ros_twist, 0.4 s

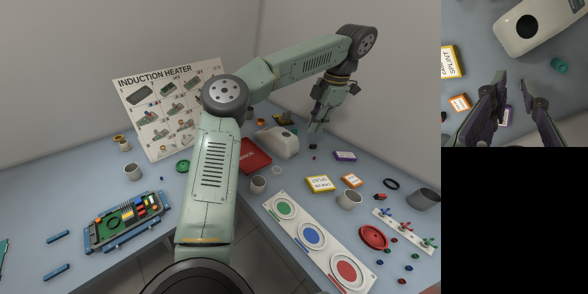R 573 -485 132, -1 1 -100, 95 -30 -2, 22. Base. Camera 234 -27 467, 69 -24 -68, -32 -95 0

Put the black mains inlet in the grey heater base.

twist: {linear: {x: 0.013, y: -0.095, z: -0.100}, angular: {x: -0.01, y: 0.01, z: -0.07}}
gripper: {position: 0.022}
cmd_vel: {linear: {x: 0.000, y: 0.000}, angular: {z: 0.000}}
